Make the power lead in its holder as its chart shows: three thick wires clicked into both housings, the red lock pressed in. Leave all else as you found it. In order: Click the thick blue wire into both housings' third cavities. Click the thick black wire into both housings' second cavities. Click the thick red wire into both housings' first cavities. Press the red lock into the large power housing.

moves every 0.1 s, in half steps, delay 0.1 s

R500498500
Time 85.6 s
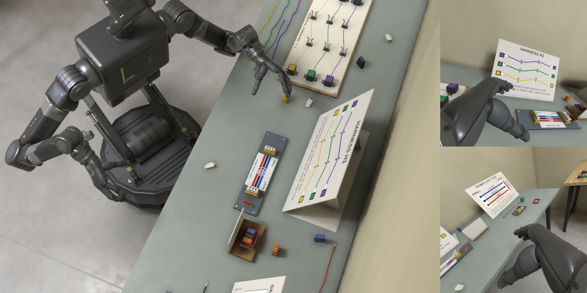C562 R408889430580559508504508400096t515488623i521606624m504606625r487607622l472604602e309909464 L528891514493554416403515518096t515512623i521394624m504394625r487393622l472396602e489932604

Lm500502500
Li498500500m500519499r500511501l500502501
Li496500500m500544485r500542494l502524507
Li495500500m502555462r502564467l506554496
Lm502542456r503552448l507561468
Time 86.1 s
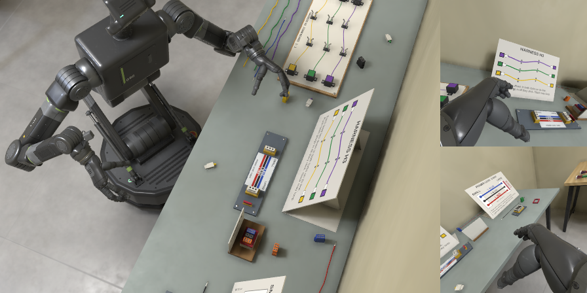C562 R408889430580559508504508400096t515488623i521606624m504606625r487607622l472604602e309909464 L528891514493554416403515518086t515512623i518395624m504427618r487422620l473410608e489932604

Li498500500m502518468l504538454
Ll502512463
Lm500501494l500500483
Lm500500496r500499495
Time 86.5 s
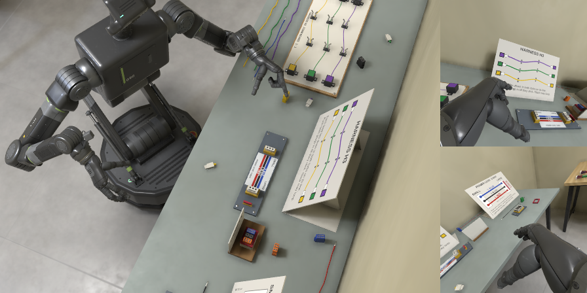C562 R408889430580559508504508400096t515488623i521606624m504606625r487607622l472604602e309909464 L528891514493554416403515518072t515512623i516395624m506456578r490461571l479461563e489932604

Rm500498500 Ll500500498
Ri498500500m500481499r500489501l500498501
Ri496500500m500456485r500458494l502476507
Ri495500500m502445462r502436467l506446496
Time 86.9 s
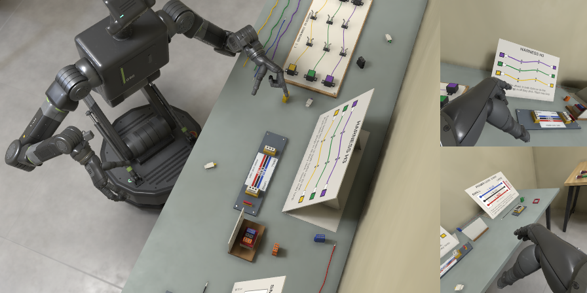C562 R408889430580559508504508400096t515488623i520606624m504594625r487600622l472602603e309909464 L528891514493554416403515518072t515512623i516395624m506456575r490460567l478461560e489932604

Rm502458456r503449447l507439468
Ri498500500m502482468r502476456l504462454
Rl502488463
Rm500499494l500500483
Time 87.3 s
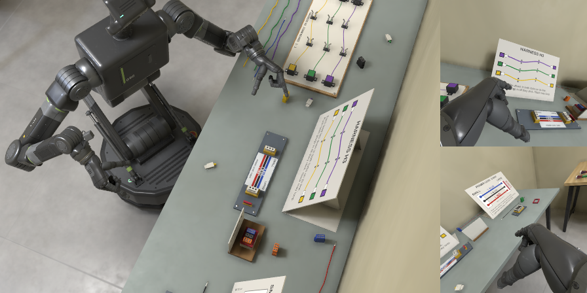C562 R408889430580559508504508400072t515488623i516604624m506544580r490540572l478538570e309909464 L528891514493554416403515518072t515512623i516395624m506456575r490460567l478461560e489932604

Rm500500496r500501495l501500494
R500494500r500500498 L500492500
R499480502m500500498r500500498e491472501 L499478502e499484497
R499464502498500499500r500500498e483450505 L499462502498500499500e492468499
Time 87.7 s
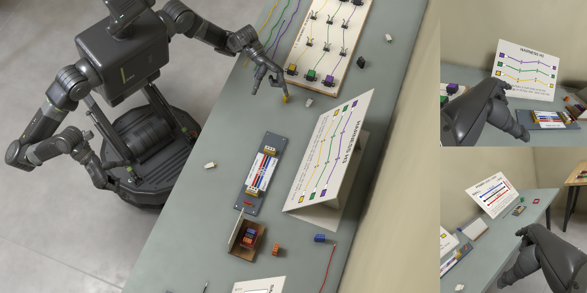C562 R408888430580559508504509400072t515488623i516605624m506544575r490540568l479539560e309909464 L528890514493554416403515518072t515512623i516395624m506456575r490460567l478461560e489931604

R499450504r500500498e483434505 L499450504e492456499
R499444504e485430499 L499446502e500452496
R500446500e488432498 L500446500e500452494
R503454499e489440502 L502454501e495454496
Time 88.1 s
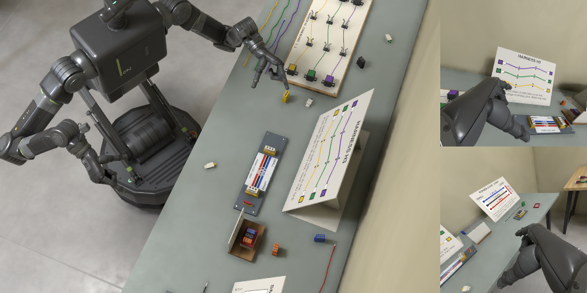C562 R408878430581559508504508400072t515488623i516605624m506544574r490540566l479539559e305896464 L528879515493553416403515518072t515512623i516395624m506456575r490460567l478461560e489923603

R501460498e490446505 L502460501e490458498
R500458500e490444503 L501458498e492456499
R502456501e490442503 L501456498e494456498
R503458499e491444501 L502460501e492458497
